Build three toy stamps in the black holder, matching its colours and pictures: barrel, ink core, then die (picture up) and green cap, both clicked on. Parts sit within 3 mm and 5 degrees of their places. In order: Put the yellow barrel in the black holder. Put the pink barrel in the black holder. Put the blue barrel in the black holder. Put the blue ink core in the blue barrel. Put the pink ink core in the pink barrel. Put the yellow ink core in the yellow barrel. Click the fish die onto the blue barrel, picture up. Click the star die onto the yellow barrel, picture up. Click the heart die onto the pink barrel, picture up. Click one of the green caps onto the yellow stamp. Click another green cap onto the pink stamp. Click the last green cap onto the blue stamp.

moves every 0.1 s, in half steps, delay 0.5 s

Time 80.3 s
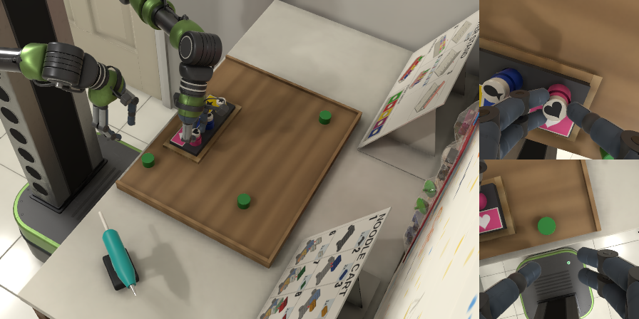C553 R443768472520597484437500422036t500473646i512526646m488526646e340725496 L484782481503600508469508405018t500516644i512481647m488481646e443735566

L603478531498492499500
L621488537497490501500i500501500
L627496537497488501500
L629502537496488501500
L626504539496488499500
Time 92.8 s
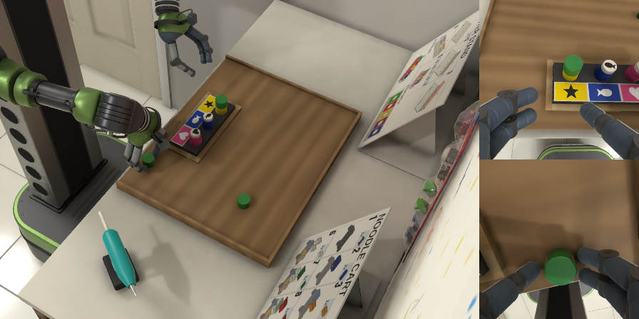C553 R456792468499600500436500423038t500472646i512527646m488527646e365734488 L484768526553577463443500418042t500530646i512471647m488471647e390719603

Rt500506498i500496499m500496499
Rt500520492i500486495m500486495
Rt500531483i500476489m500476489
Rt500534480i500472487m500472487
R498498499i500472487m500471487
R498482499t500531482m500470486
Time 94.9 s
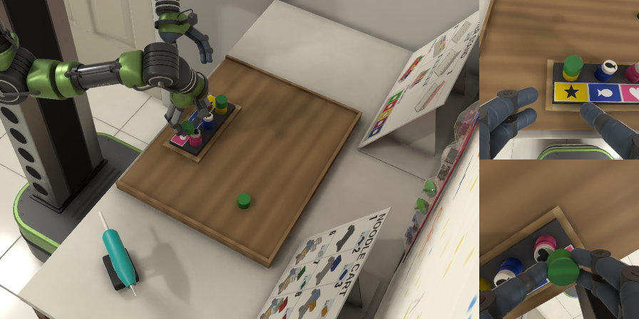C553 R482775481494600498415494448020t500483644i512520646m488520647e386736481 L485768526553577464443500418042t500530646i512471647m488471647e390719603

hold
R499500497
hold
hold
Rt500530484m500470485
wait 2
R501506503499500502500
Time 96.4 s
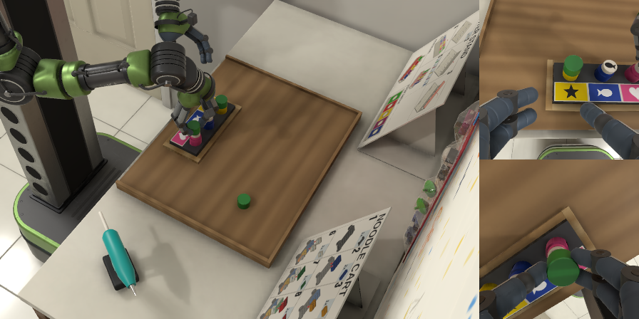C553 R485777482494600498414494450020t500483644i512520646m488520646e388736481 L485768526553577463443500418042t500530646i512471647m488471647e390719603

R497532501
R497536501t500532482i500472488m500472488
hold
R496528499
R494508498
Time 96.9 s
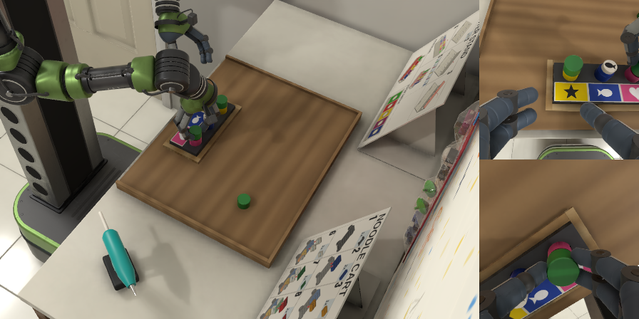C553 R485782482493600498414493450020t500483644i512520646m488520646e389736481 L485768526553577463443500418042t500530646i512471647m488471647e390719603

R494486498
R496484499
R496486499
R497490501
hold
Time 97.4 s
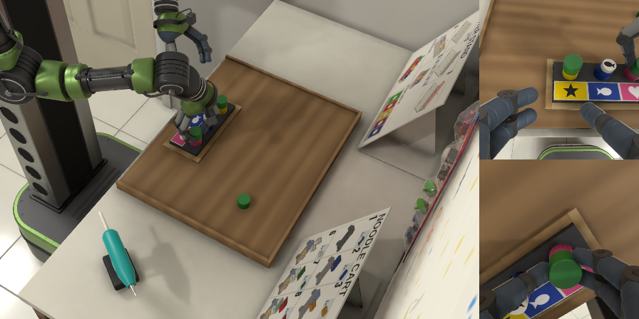C553 R486783482494600498414493450020t500485642i512521646m488522646e389736481 L484768526553576463443500418042t500530646i512471647m488471647e390719603

hold
hold
hold
R500506500t500516494i500484495m500484495
R498512499t500499500i500499500m500499500
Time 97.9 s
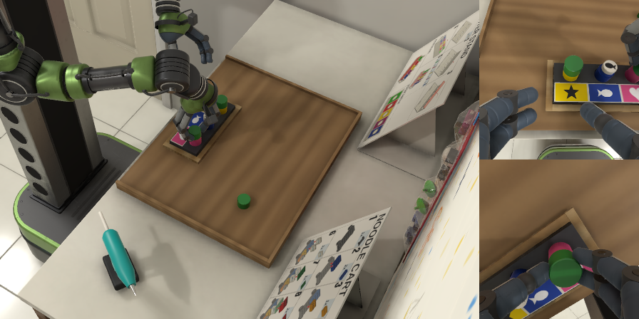C553 R485781482493600498414493450020t500485642i512521647m488522646e389736481 L485768526553577463443500418042t500530646i512471647m488471647e390719603

R498512499t500499500i500501500m500501500
Rt500498500i500503500m500503500
R500500500t500498500i500504500m500504500
R500494500t500493501i500507500m500506500
R500472500t500489501i500506499
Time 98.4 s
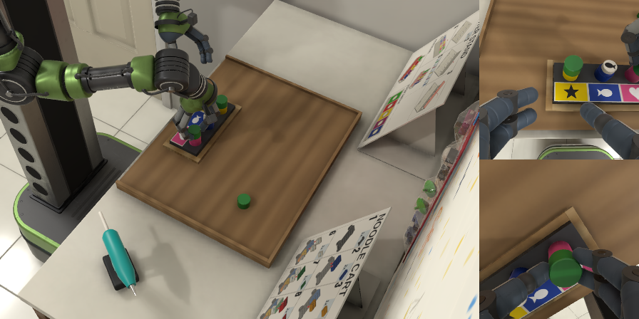C553 R485781482493600498414493450020t500484643i512521647m488522647e389736481 L485768526553577463443500418042t500530646i512471647m488471647e390719603

R501452496t500491502i500504500m500503500
R518448470501502498500i500501500
R539462439
R560480412501504496500m500499500
R569496398501504496500t500499500
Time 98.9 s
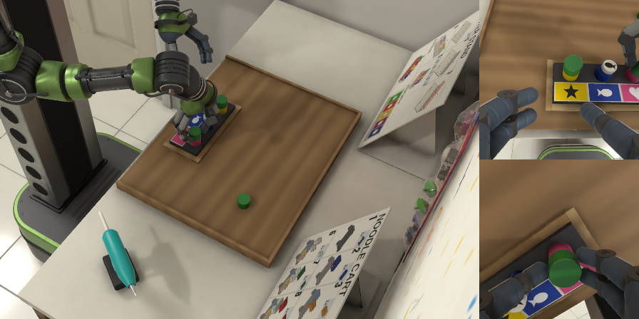C553 R485782482493600498414493450032t500478644i512527647m488528647e389736481 L485768526553577463443500418042t500530646i512471647m488471647e390719603

R572506393500504494500
R571514390
R570520392500504494500
R567526396
R561532408502504494500
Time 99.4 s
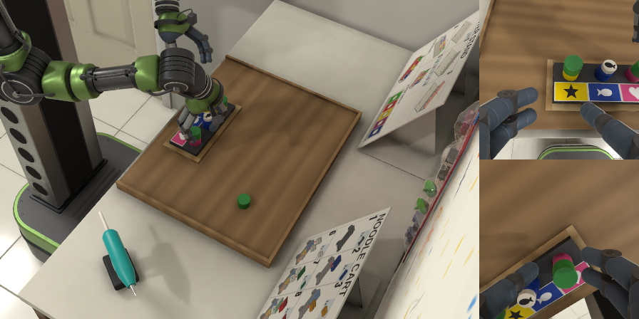C553 R490775475494600499413494451042t500471645i512529647m488530647e395735479 L484768526553577463443500418042t500530646i512471647m488471647e390719603

R550536422
R538538441499502496500
R527534456499502496500
R514524475 L497498501
hold
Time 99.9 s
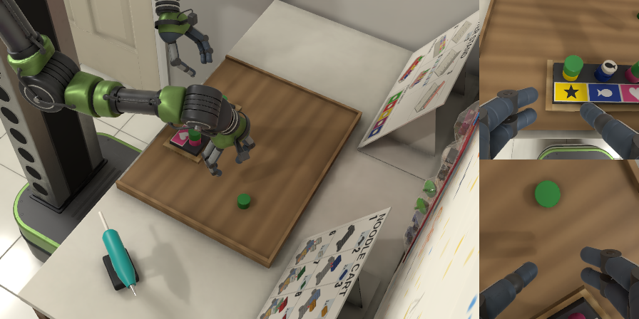C553 R506778452497600500412497453042t500470645i512529647m488529647e410731471 L485768526553577463443500418042t500530646i512471647m488471647e390719603

hold
hold
hold
hold
hold
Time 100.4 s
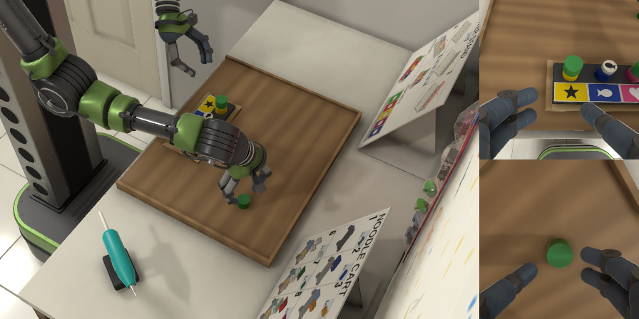C553 R514786439499600500411500455042t500470645i512529647m488529647e420726465 L485768526553577464443500418042t500530646i512471647m488471647e390719603

R499498502
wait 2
R497514503t500502499i500498499m500498499
R497528503t500506499i500494499m500494499
R497534503t500502499i500497499m500497499
R497530501t500507499i500494499m500494499
Rt500498501i500501500m500502500
hold
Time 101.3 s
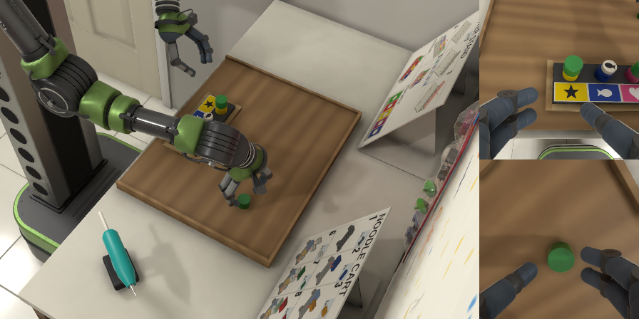C553 R515786439500600500411500455042t500470645i512529647m488529647e420726465 L485768526553577463443500418042t500530646i512471647m488471647e390719603

Ri500503501m500503501
hold
hold
Rt500505500i500495500m500495500
hold
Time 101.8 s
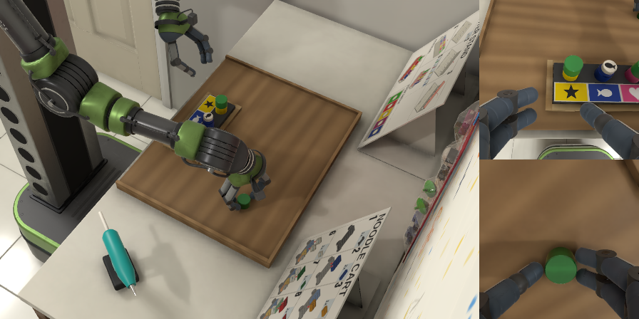C553 R514792439500600500411500455033t500475645i512525646m488524646e420726465 L485768526553577464443500418042t500530646i512471647m488471647e390719603

Rt500505500i500495500m500495500
Rt500505500i500495500m500495500
Rt500505500i500495500m500495500
Rt500505500i500495500m500495500
Rt500506498i500495499m500496499
Rt500519491i500485494m500485494
Rt500531483i500475489m500476489
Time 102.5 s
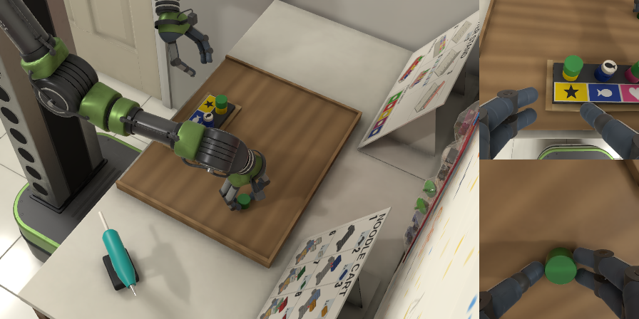C553 R514792439500600500411500455028t500477645i512522647m488522647e420726465 L485768526553577464443500418042t500530646i512471647m488471647e390719603

Rt500533481i500472487m500473487
R500490500i500471486m500472487
R500474500t500531483
R493454515
R483440541499500502500i500470486
R471440571
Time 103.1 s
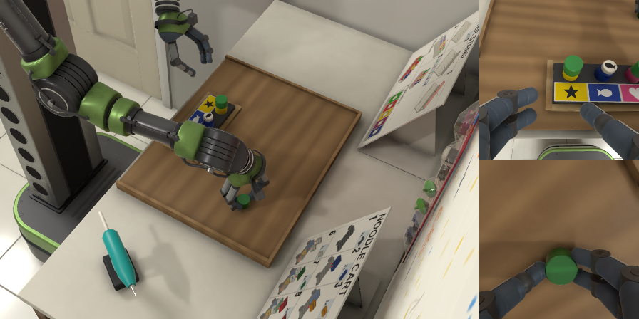C553 R514792439500600500411500455021t500482644i512520647m488519646e420726465 L485768526553577464443500418042t500530646i512471647m488471647e390719603

R464444593499500504500
R459454609499500504500
R455462614499500504500
R454472616499500504500
R454476616499500504500
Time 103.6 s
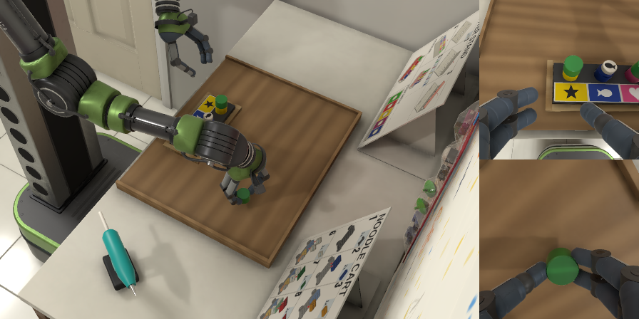C553 R514786441500600500411500454020t500482644i512520647m488519646e418727466 L485768526553577464443500418042t500530646i512471647m488471647e390719603

R454482617499500504500
R454486617501500504500
R456494612501500504500
R462498599501500504500
R467504582
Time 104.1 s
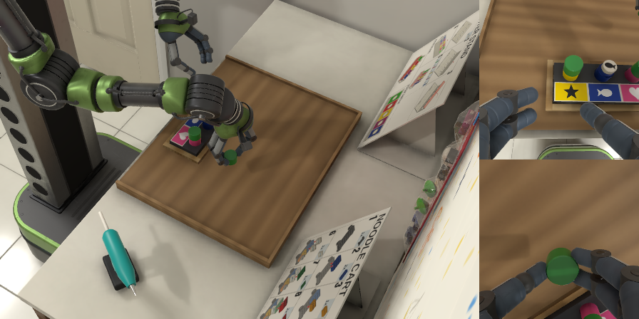C553 R506776463498600499411497455020t500482644i512520647m488519646e408732475 L485768526553577463443500418042t500530646i512471647m488471647e390719603

R473510565t500530484
R481510546499500502500
hold
hold
R497500501502500501500
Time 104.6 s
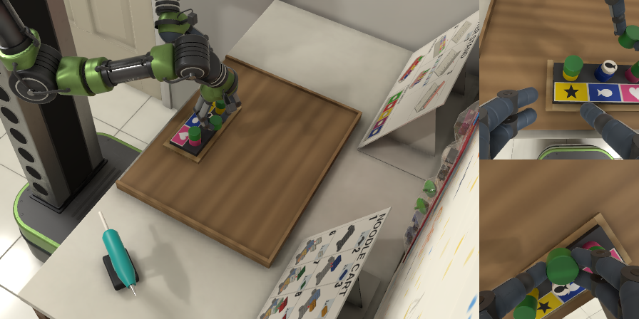C553 R496774488494600498411494455020t500482644i512520647m488519646e398734482 L485768526553577463443500418042t500530646i512471647m488471647e390719603

hold
hold
R496506501498500499500
R494514500496500499500
R494520500
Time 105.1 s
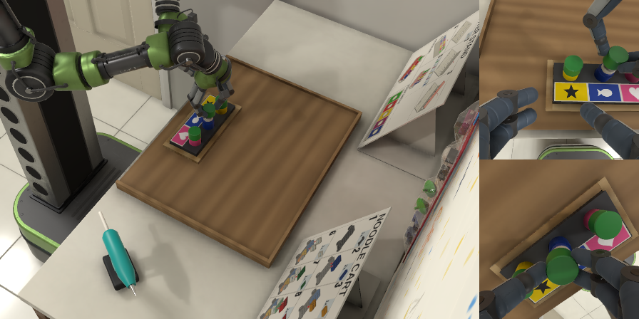C553 R493775496493600497411493455020t500482644i512520647m488519646e397735482 L485768526553577463443500418042t500530646i512471647m488471647e390719603

R496522501496500499500
R498524499
R500526500
R498530499
R497532501t500530485i500469485m500472486
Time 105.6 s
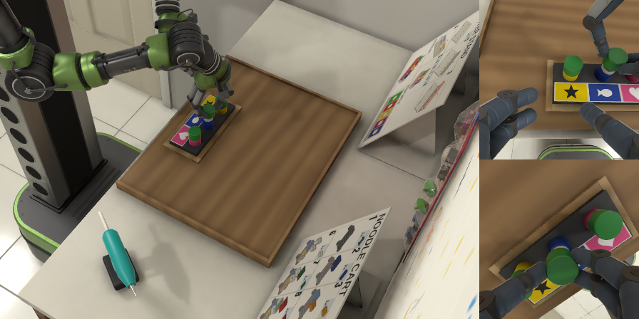C553 R493776496493600497411493455020t500482644i512520647m488519646e396735482 L485768526553577463443500418042t500530646i512471647m488471647e390719603

R497532501
R496536501
Rt500531482i500472487m500473488
R496528499
R496508499
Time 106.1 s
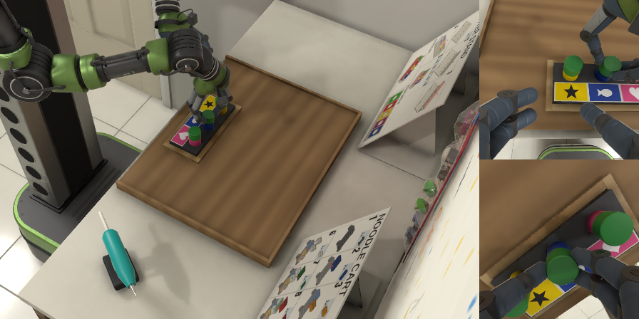C553 R493782496494600496411492455020t500482644i512520647m488519646e395735482 L485768526553577463443500418042t500530646i512471647m488471647e390719603

R496486499
R496484499
hold
R496490499
hold
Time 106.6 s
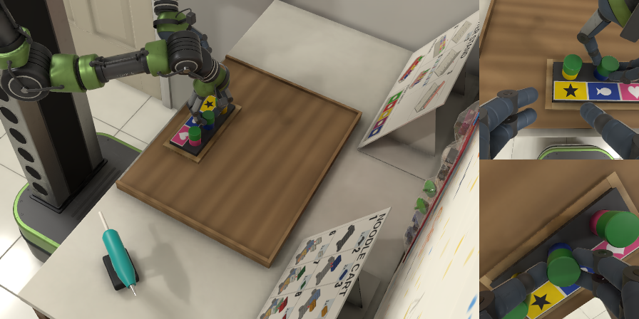C553 R493783496495600495411493455020t500484642i512521646m488519645e395735483 L484768526553576463443500418042t500530646i512471647m488471647e390719603

R498496499
hold
Rt500529484
hold
hold
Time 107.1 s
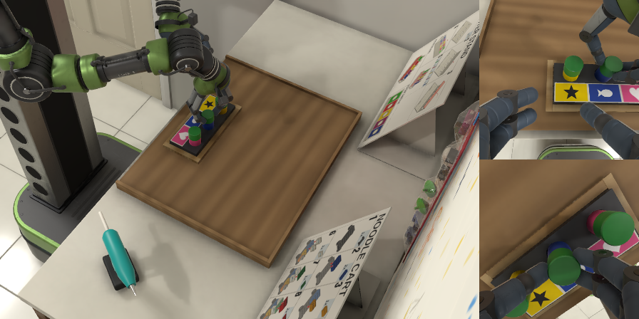C553 R492781496494600496411492455020t500484642i512522646m488520646e395735482 L485768526553577463443500418042t500530646i512471647m488471647e390719603

hold
R499506497t500516494i500484495m500485495
R499512497t500501500i500499500m500499500
Rt500499500i500501500m500501500
R498506499t500498500i500503500m500502500
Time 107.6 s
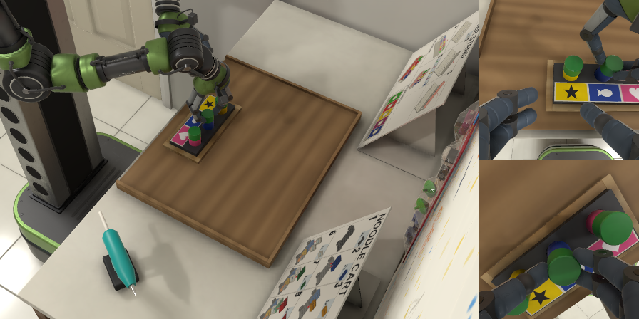C553 R492781496494600496411493455020t500484642i512522646m488520646e395735482 L485768526553577463443500418042t500530646i512471647m488471647e390719603

R498500499t500497500i500503500m500503500
R498494499t500491501i500508500m500509500
R498474499t500485502i500509500m500512500
R496450499498500499500t500488502i500507500m500509500
R483432494490500493500
R464428488478500484500m500501500
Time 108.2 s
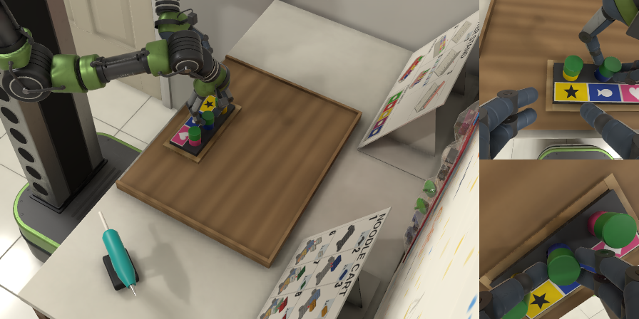C553 R493782496494600496411493455026t500481643i512524647m488522647e395735482 L485768526553577463443500418042t500530646i512471647m488471647e390719603

R443434482469500478500
R431440478466498474500
R426450474468498475500t500499500
R429458473469498478500
R436468475473498481500
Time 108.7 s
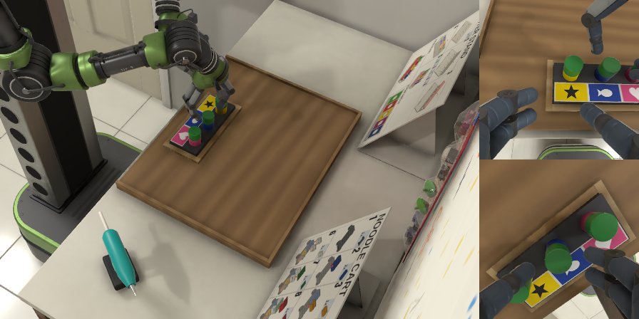C553 R491774495496600493411493455049t500467645i512533647m488533647e395735482 L485768526553577463443500418042t500530646i512471647m488471647e390719603

R448478479476500484500
R466486487
R483494494493500496500
R494498498
hold
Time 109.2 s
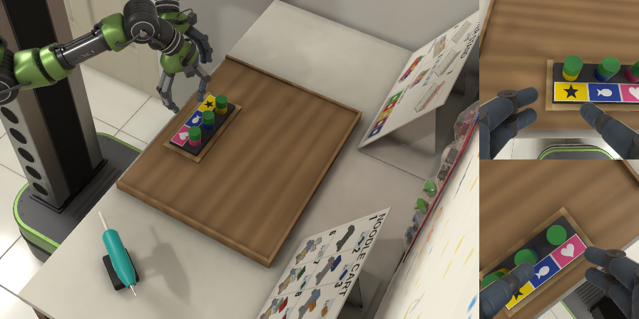C553 R478763490513595471411499455050t500466645i512533647m488533647e377736480 L484768526553577463443500418042t500530646i512471647m488471647e390719603

hold
hold
hold
R497502501
hold
hold
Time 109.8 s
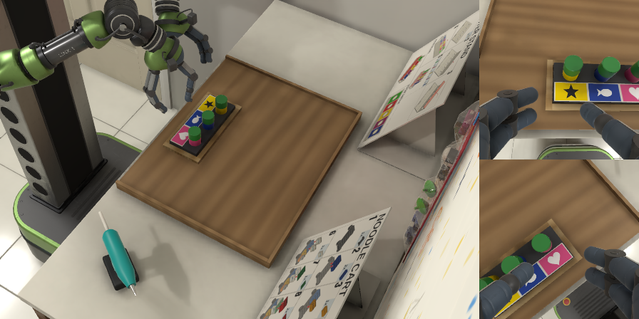C553 R473761487519591463411500455050t500466645i512533647m488533647e367735477 L485768526553577463443500418042t500530646i512471647m488471647e390719603

R500500500
hold
hold
hold
hold
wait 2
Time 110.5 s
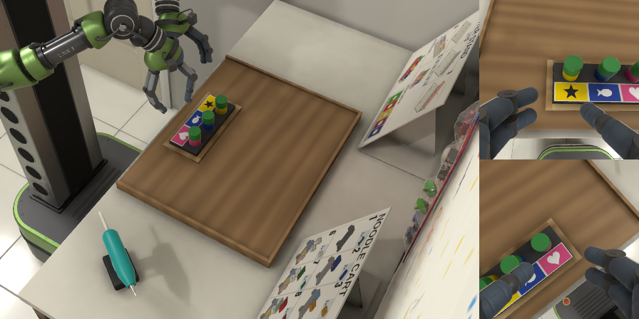C553 R472761487519591463411500455050t500466645i512533647m488533647e367735477 L484768526553577463443500418042t500530646i512471647m488471647e390719603

hold
hold
hold
hold
hold
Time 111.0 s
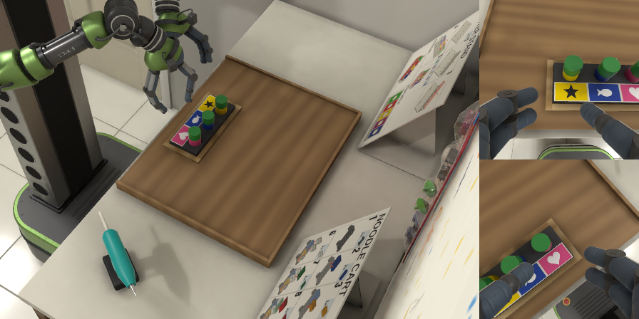C553 R473761487519591463411500455050t500466645i512533647m488533647e367735477 L484768526553577463443500418042t500530646i512471647m488471647e390719603

done
